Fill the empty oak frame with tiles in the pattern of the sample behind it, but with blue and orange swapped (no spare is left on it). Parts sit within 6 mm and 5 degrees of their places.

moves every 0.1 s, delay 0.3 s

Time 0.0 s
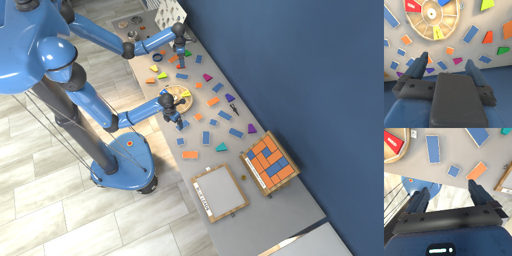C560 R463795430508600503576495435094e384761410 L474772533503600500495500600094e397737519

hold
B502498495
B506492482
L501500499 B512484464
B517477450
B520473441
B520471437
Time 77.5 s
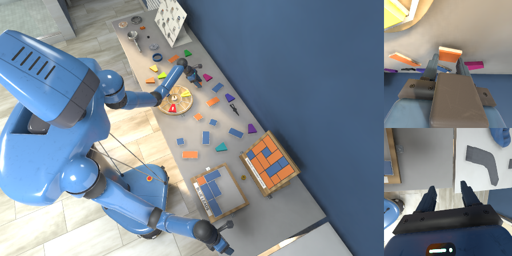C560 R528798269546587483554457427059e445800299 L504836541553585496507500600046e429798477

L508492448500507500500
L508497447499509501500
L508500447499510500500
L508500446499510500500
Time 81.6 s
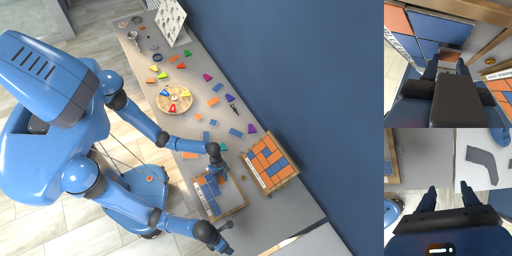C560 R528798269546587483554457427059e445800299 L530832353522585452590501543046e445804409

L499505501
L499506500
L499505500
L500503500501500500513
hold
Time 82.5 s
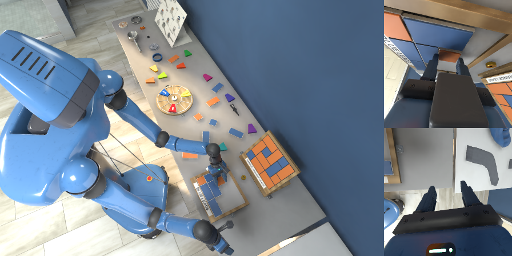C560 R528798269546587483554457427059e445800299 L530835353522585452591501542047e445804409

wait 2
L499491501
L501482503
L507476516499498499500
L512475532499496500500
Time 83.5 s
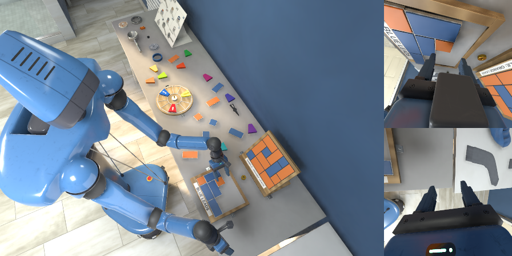C560 R528798269547587483554457427059e445800299 L533826361523585452589501545059e447803411

L520500551500487500500
L520500551500487499500
L520499552500488499500
L520499552500488500500
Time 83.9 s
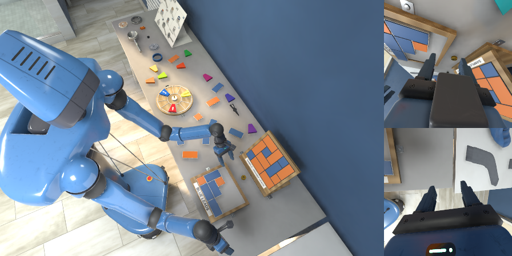C560 R528798269547587483554457427059e445800299 L543823386532585457579501562059e450803421

L520500551501488500500
L519501550501488499500
L518503548500488499500
L517506545500489499500
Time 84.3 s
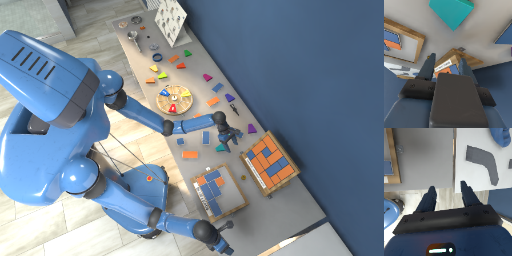C560 R528798269547587483554457427059e445800299 L550823406539584463567501574059e452801427

L515512540500492500500
L513517534500495500500
L508520521
L503517509
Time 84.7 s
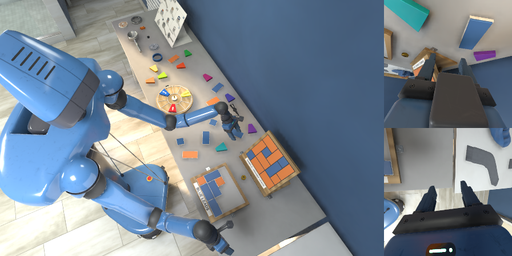C560 R528798269547587483554457427059e445800299 L560826429546584471552500585059e457797436

L500510502
hold
hold
hold
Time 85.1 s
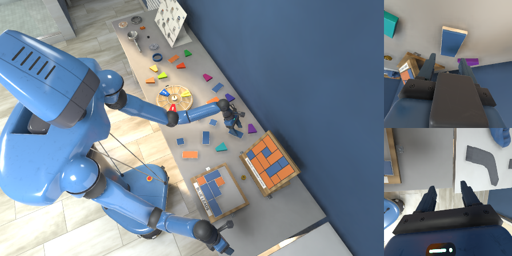C560 R528798269546587483554457427059e445800299 L563833437547584473550501587059e457796439

hold
L500504500
L500509500501499500500
L500511500
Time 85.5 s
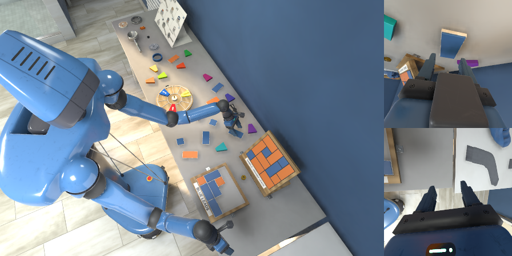C560 R528798269546587483554457427059e445800299 L563834437547584473550500587059e457796438

L500510499
L500507500
L499504500
hold
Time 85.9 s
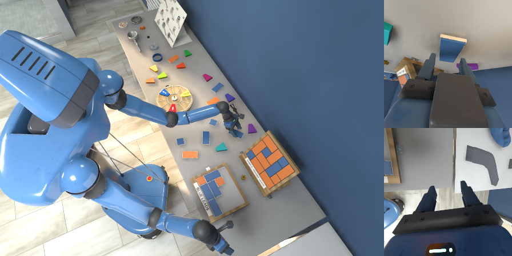C560 R528798269546587483554457427059e445800299 L563838437547584474549499587059e457797438

hold
L500499500500500499477
hold
L500500500
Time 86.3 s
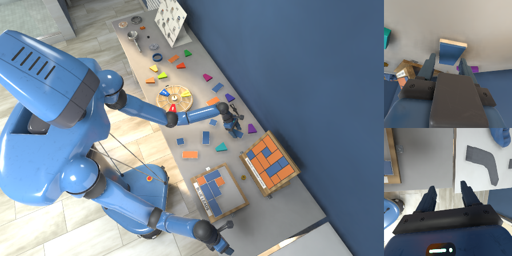C560 R528798269546587483554457427059e445800299 L562839437547584474549500587059e456797438

hold
hold
hold
hold
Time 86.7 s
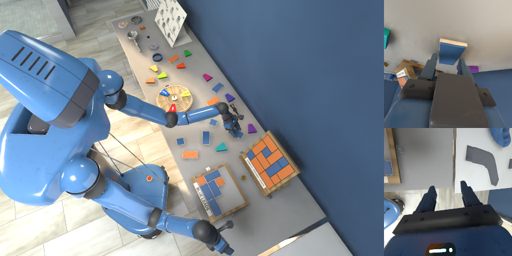C560 R528798269546587483554457427059e445800299 L563839437548584474549499587047e456797438

hold
L500491500
L499481498
L496470488500503500500
L492465475500506500500
L487472462500509500500
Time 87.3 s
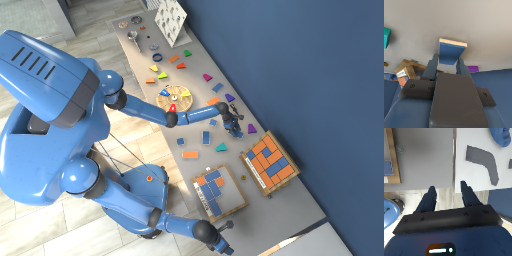C560 R528798269546587483554457427059e445800299 L563837437548584474549499587046e456797438

L484483453500512500500
L483492448500514501500
L483497447500515501500
L482499447499515500500
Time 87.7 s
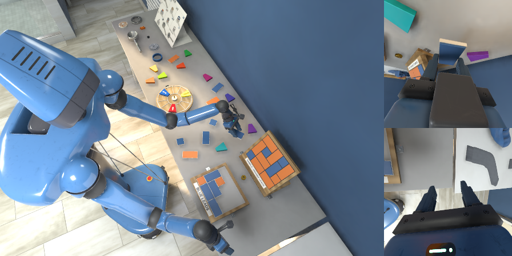C560 R528798269546587483554457427059e445800299 L558825424545584469558499582046e455798433

L482499448499514500500
L482499448500514500500
L482500448500514500500
L483502450500513500500
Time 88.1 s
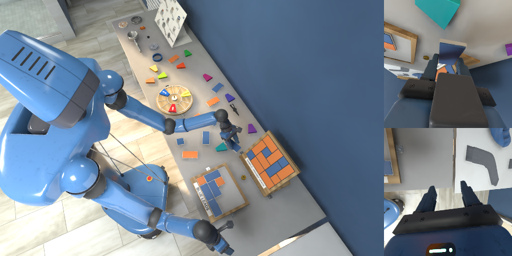C560 R528798269546587483554457427059e445800299 L551823401537584460574499567046e453800425

L484504453499512500500
L485508457499510500500
L487513463500507499500
L492515477
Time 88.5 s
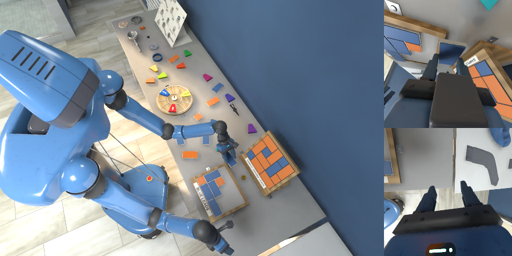C560 R528798269546587483554457427059e445800299 L543824378528584454586499550046e452801417

L496515489500501500500
L498509497
L499503499
hold
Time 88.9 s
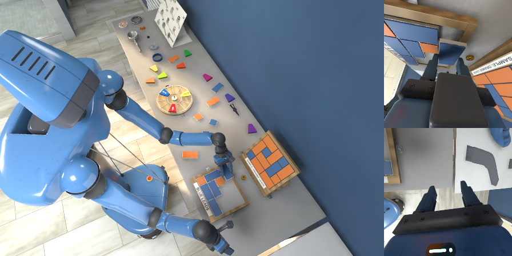C560 R528798269546587483554457427059e445800299 L539829365525584452590498543046e450802413

L500499500
hold
hold
hold
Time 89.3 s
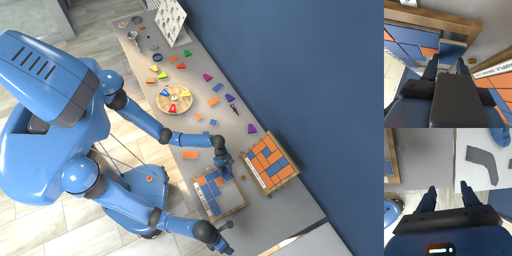C560 R528798269546587483554457427059e445800299 L538832364524584451590499543046e449802413

L500501501499500500500
L500503501
L499505501
L499506501
L499505500
L500503500500499500513
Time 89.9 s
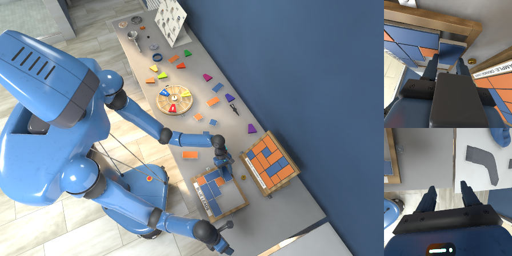C560 R528798269546587483554457427059e445800299 L538833364524583451590499543046e449803413

hold
hold
hold
hold
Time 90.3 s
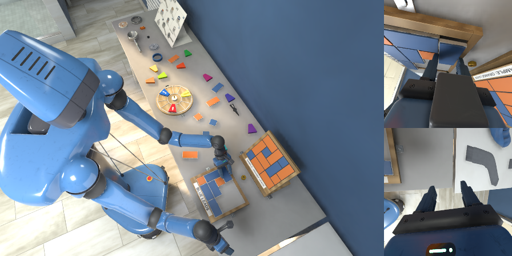C560 R528798269546587483554457427059e445800299 L538835364524583451590499543046e448803413

hold
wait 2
L499491500
L501482502
L506474513501501501500
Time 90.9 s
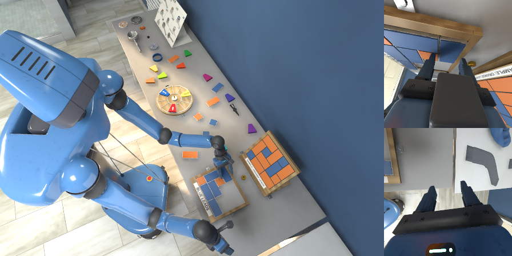C560 R528798269546587483554457427059e445800299 L538835364525584451590499543059e448803413

L512472526502503501500
L516481538505506502500
L516495547508508504500
L513500553509510504500
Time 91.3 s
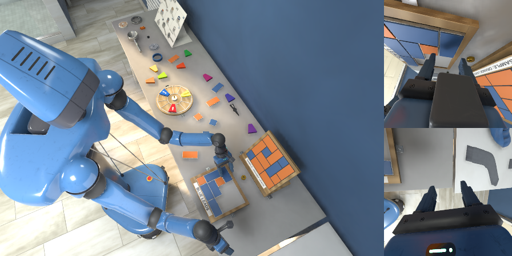C560 R528798269547587483554457427059e445800299 L539828367524584451590499543059e451801414

L510501555511512504500
L506501555512512503500
L503500556512512502500
L501500557512512502500
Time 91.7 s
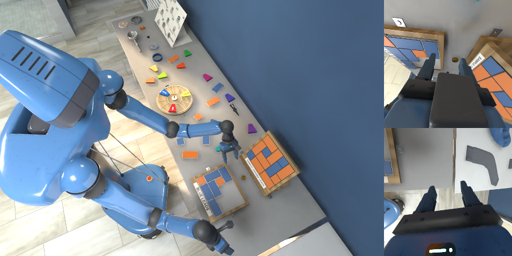C560 R528798269546587483554457427059e445800299 L546823386515589458595500532059e461793420

L500500556512512502500
L499501556513512501500
L498500556513512500500
L496500557512512500500
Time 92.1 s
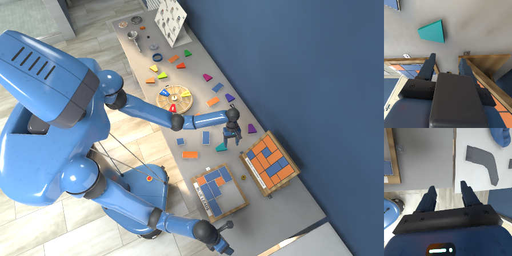C560 R528798269547587483554457427059e445800299 L548824411504596472599499513059e467786427

L496500557512512500500
L496500556513512499500
L495499556513512498500
L494500556512512498500
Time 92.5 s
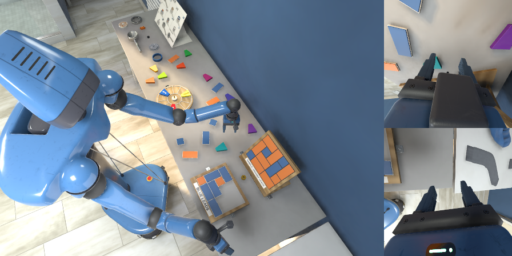C560 R528798269546587483554457427059e445800299 L547824436500600490600499495059e469783434

L495499556512512497500
L495499556512512496500
L494499556512512496500
L494499555512512496500
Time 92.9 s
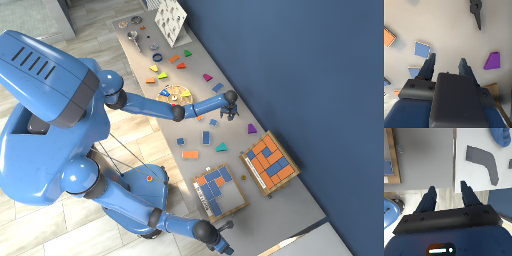C560 R528798269546587483554457427059e445800299 L545824465503599511597500474059e466785443

L494499555511512495500
L494498555511512494500
L494499555511512494500
L495499554510511493500
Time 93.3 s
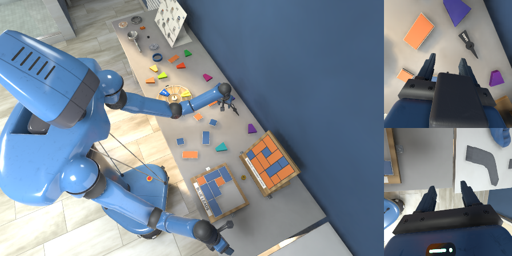C560 R528798269546587483554457427059e445800299 L543824486511596525591500459059e462788448

L495499553510511493500
L495501550508510494500
L495505547506507495500
L495512542504504497500
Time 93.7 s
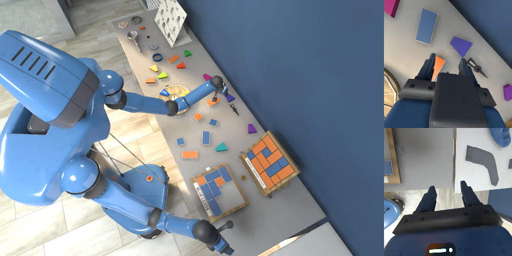C560 R528798269547587483554457427059e445800299 L540824511525590536582500443059e456792456

L495517534502502498500
L497519521501501499500
L499518509
L500510502
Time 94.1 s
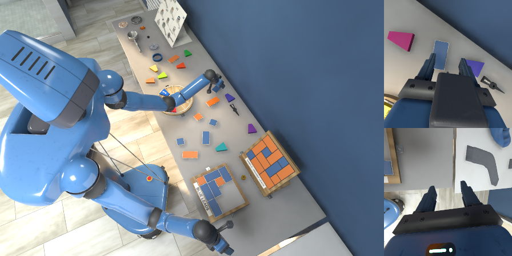C560 R528798269547587483554457427059e445800299 L538827534536584541575500434059e451791466

hold
hold
hold
hold
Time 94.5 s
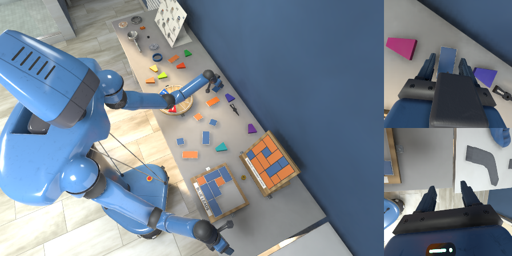C560 R528798269546587483554457427059e445800299 L537834538537583541574500433059e451791467

L500505499
L500509499500501499500
L500511499
L500510500
L499508500
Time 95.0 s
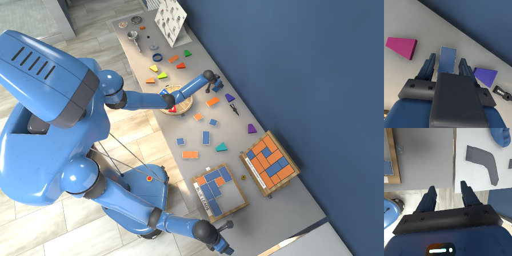C560 R528798269546587483554457427059e445800299 L537835537537583541574500433059e450791466

L499504500
L500502500
hold
hold
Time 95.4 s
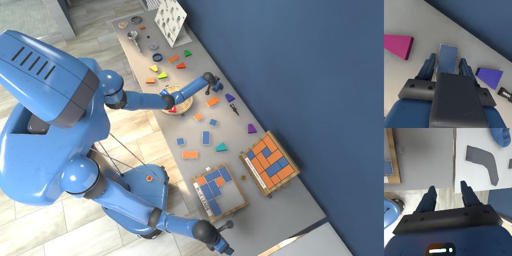C560 R528798269546587483554457427059e445800299 L537839538538583541574500433059e450791466

L499499499500500500476
hold
L500500500
hold
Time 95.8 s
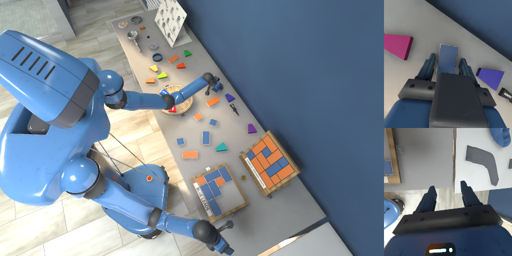C560 R528798269546587483554457427059e445800299 L537839537538583541574500433059e450791466

hold
hold
hold
hold
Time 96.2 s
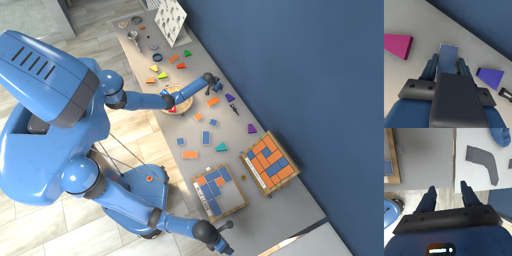C560 R528798269546587483554457427059e445800299 L537839537538583541574500433046e450791466

L499492500
L500482498
L500471489
L500465477
L501471463500501500500
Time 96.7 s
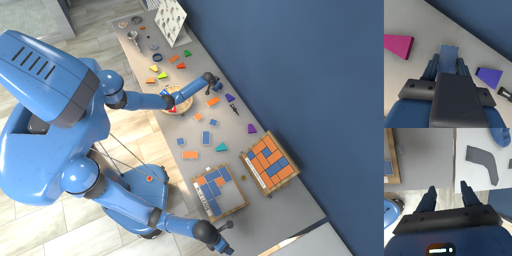C560 R528798269546587483554457427059e445800299 L537836537538583541574500433046e450792466

L502481453500502500500
L502491448500503500500
L501497447500503500500
L501500447500503500500
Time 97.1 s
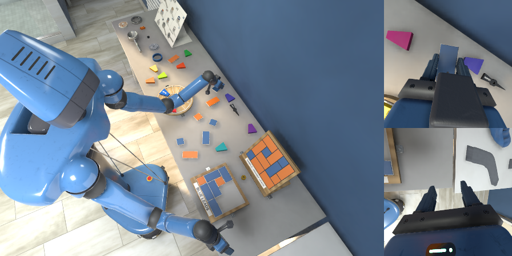C560 R528798269546587483554457427059e445800299 L538824522539583541573500431046e449797459

L502500447500504501500
L502500447500504501500
L501500447500504500500
L501499446499504499500
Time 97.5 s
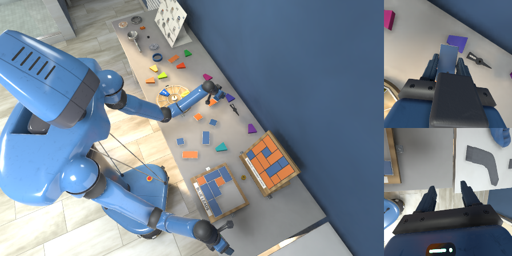C560 R528798269546587483554457427059e445800299 L538823502540583539570500428046e446802450

L501499447499504500500
L501500448500503500500
L502500448500503500500
L502500447500504500500
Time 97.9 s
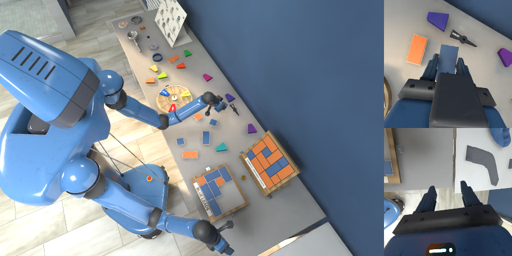C560 R528798269546587483554457427059e445800299 L539823478543583536565499424046e443807440

L501499447500504500500
L501499447500504500500
L501500448500504500500
L501500448499504500500
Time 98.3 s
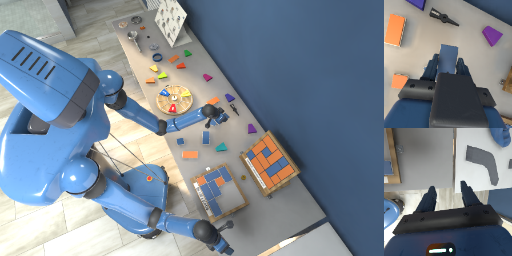C560 R528798269546587483554457427059e445800299 L539823452545583534561500421046e441809429

L501500448499503500500
L502499447500504500500
L502499447500504500500
L501499447500504500500
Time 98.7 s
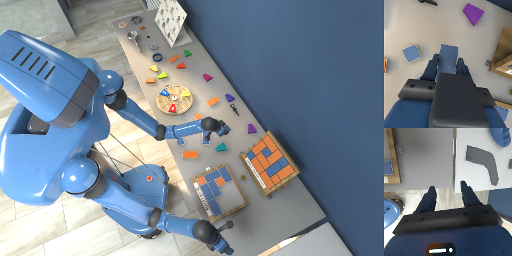C560 R528798269546587483554457427059e445800299 L540823429547583531556500417046e441809421

L501500448500504500500
L501500448499504500500
L501499447499503500500
L501499447500503500500
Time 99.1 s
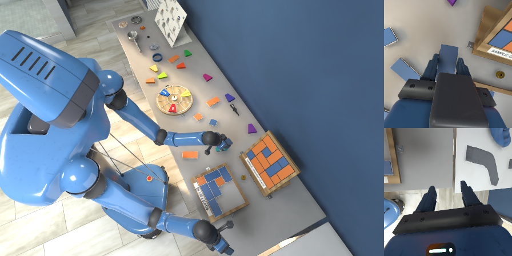C560 R528798269546587483554457427059e445800299 L540823408548583529552500415046e442807414

L501499447500504500500
L501499448499504500500
L501499449499504500500
L501501451500503500500
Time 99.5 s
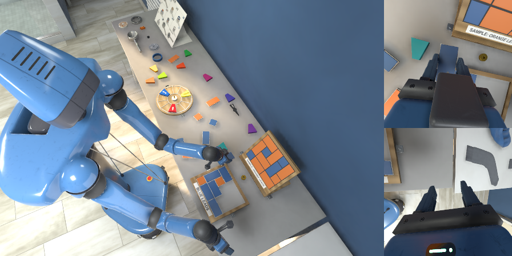C560 R528798269546587483554457427059e445800299 L541823385549583527548500412046e445803404

L501504453500502499500
L500509457500502500500
L500513463
L500515476
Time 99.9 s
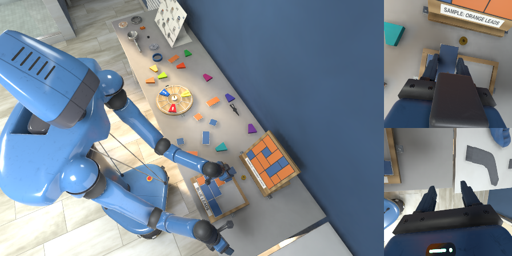C560 R528798269546587483554457427059e445800299 L542824360551583524543500410046e448795390

L500514489
L500508497
L499503499
L499500500
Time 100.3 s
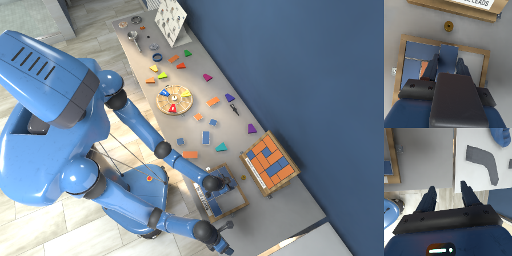C560 R528798269546587483554457427059e445800299 L542831349551583524542500409046e450789384

hold
hold
hold
hold
hold
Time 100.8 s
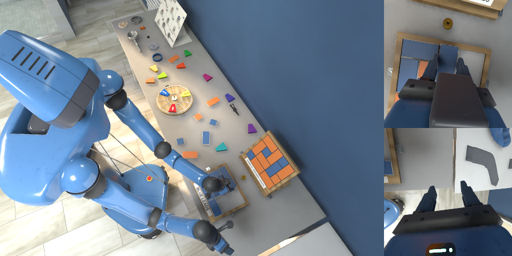C560 R528798269546587483554457427059e445800299 L542832348551583524542500409046e450789384

hold
hold
L499499501
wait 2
L500500500
hold
L500502501
L500504502499501499500
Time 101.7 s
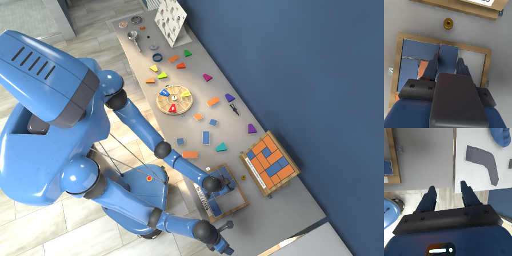C560 R528798269546587483554457427059e445800299 L542831349551583524542500409046e449790384

L499506501
L500505500
L500504500
L500503500500500500513
